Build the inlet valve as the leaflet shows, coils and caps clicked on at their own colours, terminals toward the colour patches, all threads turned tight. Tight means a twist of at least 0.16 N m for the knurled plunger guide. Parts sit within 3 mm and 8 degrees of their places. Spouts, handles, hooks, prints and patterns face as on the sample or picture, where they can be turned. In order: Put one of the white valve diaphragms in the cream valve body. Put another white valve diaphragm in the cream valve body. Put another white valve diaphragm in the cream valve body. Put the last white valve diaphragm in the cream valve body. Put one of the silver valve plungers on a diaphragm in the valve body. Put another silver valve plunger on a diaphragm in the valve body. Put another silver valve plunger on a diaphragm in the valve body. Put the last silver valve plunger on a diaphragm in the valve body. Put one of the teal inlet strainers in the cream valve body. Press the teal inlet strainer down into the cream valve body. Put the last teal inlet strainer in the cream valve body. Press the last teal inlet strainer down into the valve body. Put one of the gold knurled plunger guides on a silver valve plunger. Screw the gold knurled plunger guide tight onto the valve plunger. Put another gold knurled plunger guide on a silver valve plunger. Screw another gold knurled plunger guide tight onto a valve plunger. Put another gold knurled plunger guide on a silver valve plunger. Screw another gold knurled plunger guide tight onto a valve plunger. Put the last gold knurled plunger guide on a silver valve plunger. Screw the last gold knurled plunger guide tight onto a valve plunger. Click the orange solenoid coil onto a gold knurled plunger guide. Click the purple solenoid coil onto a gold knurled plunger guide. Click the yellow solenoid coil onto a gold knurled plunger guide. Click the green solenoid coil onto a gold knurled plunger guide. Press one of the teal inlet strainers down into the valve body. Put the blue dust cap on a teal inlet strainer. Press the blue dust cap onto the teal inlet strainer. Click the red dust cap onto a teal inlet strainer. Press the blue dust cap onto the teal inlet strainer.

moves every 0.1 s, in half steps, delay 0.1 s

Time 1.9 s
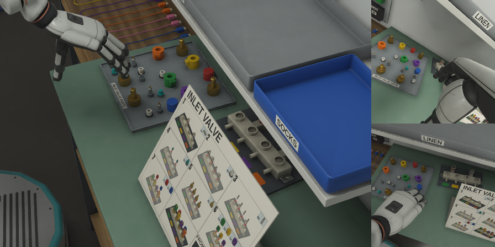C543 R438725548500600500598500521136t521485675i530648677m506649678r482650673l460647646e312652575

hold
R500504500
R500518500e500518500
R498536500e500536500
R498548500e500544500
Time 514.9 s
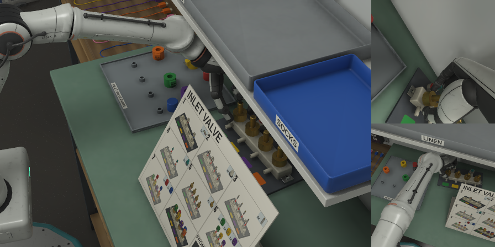C543 R535767552523590463587499550025t521534676i521599678m509563599r486556589l470556580e400678522

R496496496504468500500m500500503l500500502
R496496494502468500500m500500503r500500502l501500502
R496498494502468502500m500500503r500500501l501500502
R498498494502468502500m500499503
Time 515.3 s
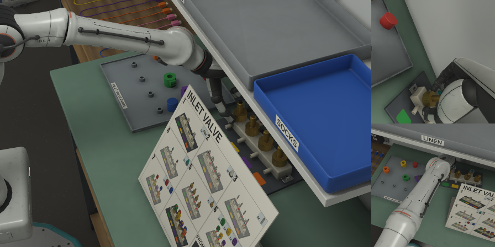C543 R534767552531590470572499570025t521534676i522599678m509563603r486557593l470556583e399677518

R498500496504468502500m500499504l500499501
R498500496504472500500m500499504
R500500496502484500500
hold
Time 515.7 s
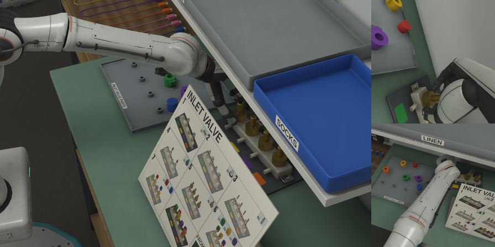C543 R534767552536591478556498583024t521534676i522599678m509561605r486557594l470555584e400677516

R500502498
hold
Rt500504500i500497500m500501501
hold
R500502498500498500500t500504500i500497500m500501500
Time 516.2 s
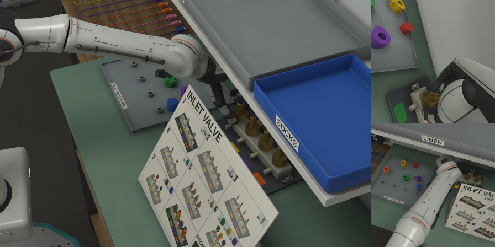C543 R534767552537591479554498584023t521535676i522599678m509561605r486557594l469555584e400678516

R500502498500496500500t500503500i499496500
R500502498500502502500t500498500
R500502498502518502500t500498500i500496500
R500502500500530500500i500496500
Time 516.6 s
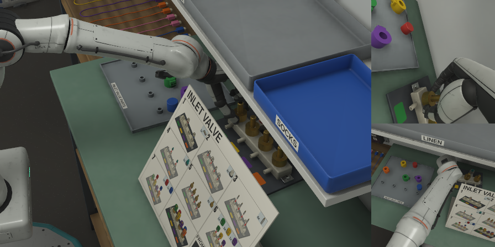C543 R535767552536591479554498584019t521538676i521594678m509562604r486557594l469555584e400678516

R500502500500532500500i500495500
R500502502500532500500t500504499i500497499
R500502500498532500500t501510498i502491497m500500498r500501497l501501498
R500502500498532498500t501516497i502485496m500500496r500500496l501501496
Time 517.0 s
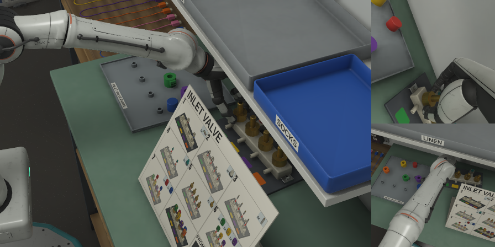C543 R535767552530591472572498570019t521537676i521593678m509562604r486557594l469555584e399677518

R500500500500532498500t502517496i503482495m500500496r500500496
R502500500500536500500t502517496m500500495r500500496l501501496
R504500500498544500500i503482495m500500496r500500496l501501497
R504500500498552498500i502482495m500500496r500501496l501501497
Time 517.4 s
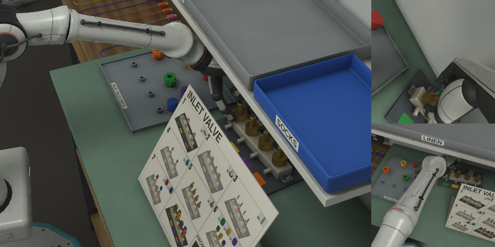C543 R535767552522591465587498549016t521540676i522592678m509562599r486557589l470556580e400679522

R504500500498556498500m500500496r499501496l500501497
R506500500498564498500m500500496r499501496l500501497
R508500500496572500500m500500496r499501496l500501497
R508498498496570500500t502517496m500501496l500501497
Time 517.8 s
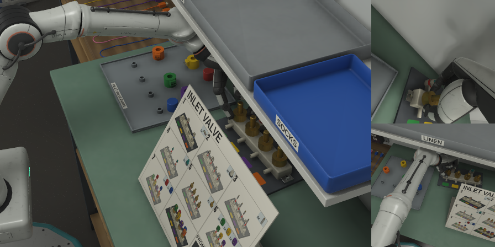C543 R535767552506591459600497509016t521539676i522591678m510562593r486558583l470558575e407684529

R506498498496562500500
R504498496496556500500r500502498
R504500498498550500500
R504500498498544500500
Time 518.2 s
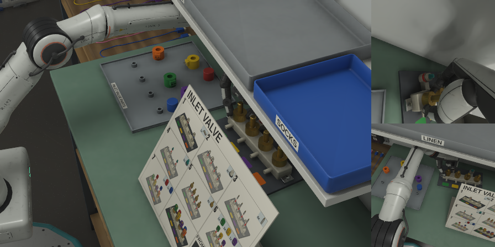C543 R536767552486591460592497462017t522539676i522591678m510563589r486559580l469559573e420699539

R502500496498532500500
R500500498
hold
hold
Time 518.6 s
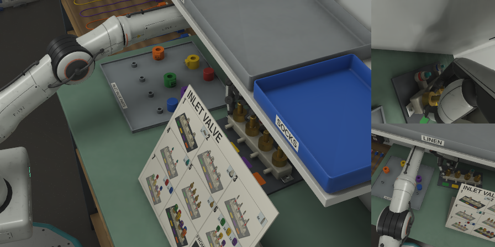C543 R536767552478591465581497441017t520539676i522591678m510563589r486560580l469559572e428714544

R498498498498502500500t503515496i502487496r500501500
R498498498500500500500t501506499i501495499
R498498498500486500500t500499500i500501500r500499500
R496498498500472500500i500501500r500499500
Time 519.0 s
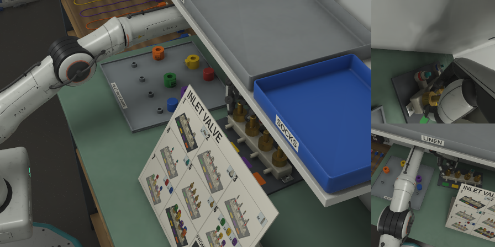C543 R536767552477590464581497441017t520539676i522592678m510563589r486560580l469559572e429714544

R494498500500460500500t499498500i500502500
R494498500502450500500t499498500i500502500
R494498500502446498500t500496500i500503500
R492498498504440498500t500498500i500504500m500499505r500499503l501498503
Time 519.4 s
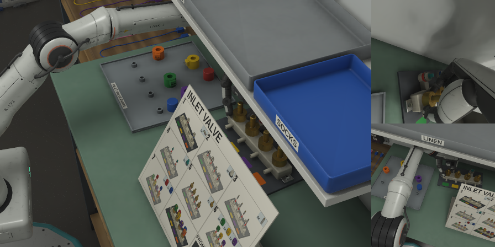C543 R536767552487590458594498466021t520536676i522594678m510563589r486559580l469559572e419699539

R488498499504430498500m500499507r500500505l501498505
R488496499504430498500t501500500m499500508r500499504l500499504
R490496498504434500500i500501500m499500508r500498508l500498507
R492498496504438500500m500500503
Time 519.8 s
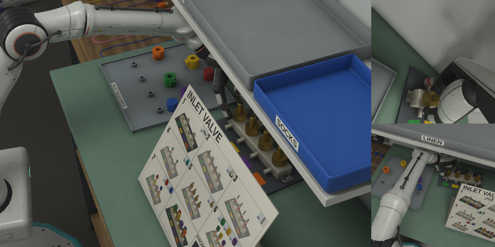C543 R535767552508590457599498515025t520534676i522598678m509562596r486559584l469557577e406684529

R494498494504446500500m500500503r500500506l501499506
R494496494504456500500m500500503r500500503
R496496496504464500500r500500502
R496498496504468500500m500500504
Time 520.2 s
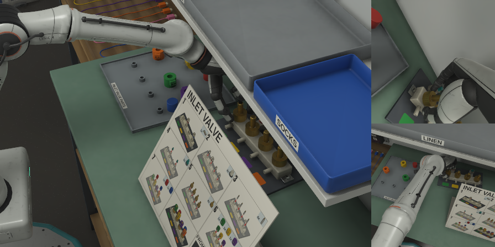C543 R535767552524590464585499553025t521534676i522599678m509562601r486557592l470555584e400678522

R498498494502468500500m500500504
R498500494502468502500m499500504
R498500494502468502500m499501504
R498502494502468502500
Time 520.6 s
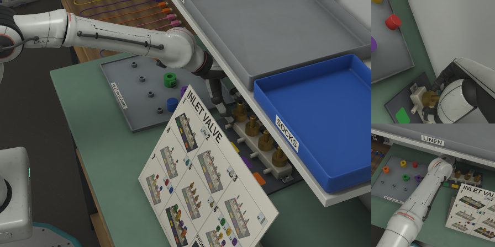C543 R534767552532590471569499572025t521534676i522599678m509561604r486557593l470555584e399677518

R498502496502474500500
R500502496504486500500
hold
hold
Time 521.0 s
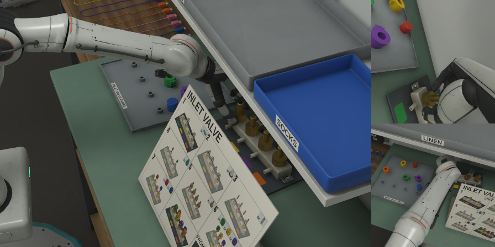C543 R535767552537590478555498584025t521534676i522599678m508562605r486557593l470555584e400678516

R500502498500498502500t500501500m500500502r499500501
Rt500505500i499496500m500500501
R500502498500498502500
R498502496500500500500t500504500i500496500m500501500
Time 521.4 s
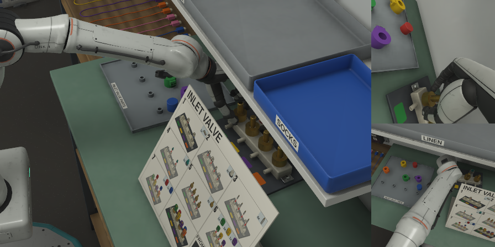C543 R535767552537591479554498584023t521536676i522598678m509561605r486557594l470555585e400678516

R500502498500512500500t500499500i500495500
R500502500500526502500i500495500m500500501
R500502502500534500500i500495500
R500502500500534500500t500505499i500495498m500500501r500500499
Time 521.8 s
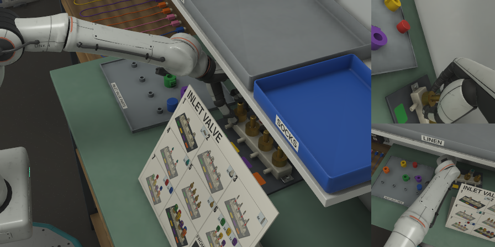C543 R535767552534591476561498579020t521537677i522594678m509562604r486557594l470555585e400678517

R500502500500534500500t501512498i501489497m500500497r500501496l500501497
R502502500498532500500t502519496i503482495m500500496r500500496l501500496
R500500500498532498500m500500496r500500496l501501496
R500500502498538498500t503519495i502482495m500500495r500500496l501501496
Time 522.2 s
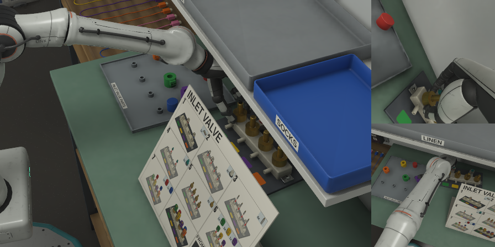C543 R535767552527591468579498561017t520539676i522592678m509562601r486557590l470556582e400678520

R502500502498544500500m500500496r500501496
R504500502498550500500m500500496r500501496l501501497
R506498500498556498500m500500496r500501496l500501497
R506498500498566498500
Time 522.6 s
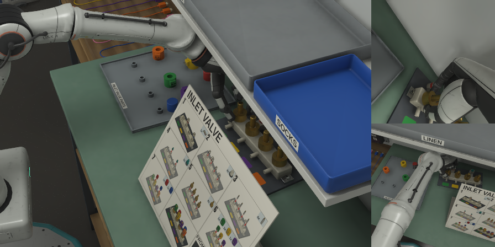C543 R535767552515591461594498533016t520539676i522592678m509562596r486558586l470557577e402680525

R506498500498570498500m500500496r500501496l500501497
R506498500496560498500
R504500500496542500500t505519495m500501497r500502498l500501498
R500498500498522500500
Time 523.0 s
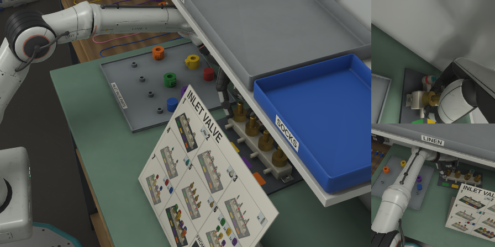C543 R535767552497591459599497486016t518538676i522590678m509562591r486559581l469559574e412690534

R498498500498508500500t507520495i502485496m500502499r499502499
hold
hold
R500498498500512500500
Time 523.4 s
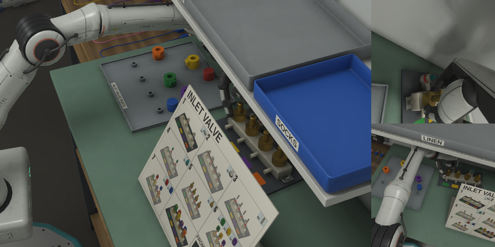C543 R535767552493590458597497476017t519539676i522590678m509564589r486561580l469559573e415693536

R502498498500524500500
R504498496500536500500
R504498496500544500500
R502498496498540502500
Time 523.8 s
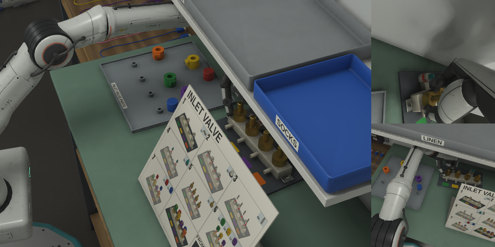C543 R536767552486591460592497461016t519539676i522590678m509564589r485561580l469559573e420700539

R500500496498532502500
R498500496500518500500t508519495i502486496r500501499
hold
hold
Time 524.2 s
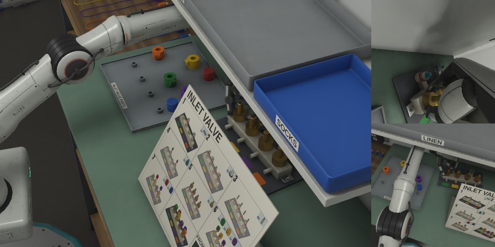C543 R536767552478591464581497442016t518539676i522590678m509564589r486561580l469559573e428713544

hold
Rt505510498i501493498
Rt499500500i500499500
R498498498498488502500t500499500i500501500
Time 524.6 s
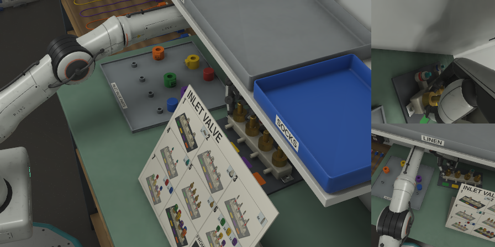C543 R536767552478591464581497442017t518539676i523590678m509564589r486561579l469559573e428714544

R496498498498474502500t500498500i500501500
R494498498500462500500t501498500i500502500
R494498498502452498500t500498500i500502500
R492496500504444498500t500496500i500504500
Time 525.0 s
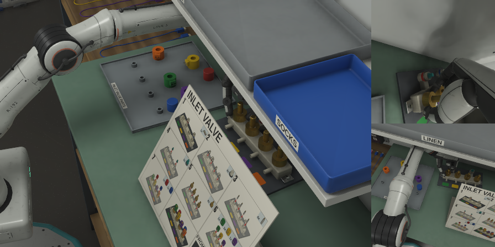C543 R536767552485590458592497461021t518536676i522593678m509564589r486561579l469559573e423704541

R490496500504438498500i500503500
R490496498504430500500t501499500i500503500m500499504r500499502l500499502
R490496498504430500500t502501500i499502500m500499508r500500505l501497507
R492496496504434498500t502501500i499502500m500499508r500498505l501498504
